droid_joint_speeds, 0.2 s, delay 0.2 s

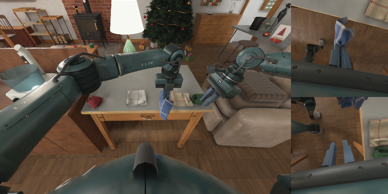R joints 112 65 -117 105 -65 71 -61, 431 -264 970, -3 34 -94, 100 9 0, 18. L joints 88 -7 -89 61 -92 90 68, 487 -98 946, 0 0 -100, 1 -100 0, 3. Torso joints 389. Base. Head 0 45. Camera 110 0 1319, 71 0 -71, 0 -100 0

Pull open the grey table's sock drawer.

[0.00, 0.00, 0.00, 0.00, 0.00, 0.00, 0.00, 0.84, 0.00, 0.00, 0.00, 0.00, 0.00, 0.00, 0.00, 0.97, 0.000, 0.000, 0.000, 0.00, 0.00, 0.00]
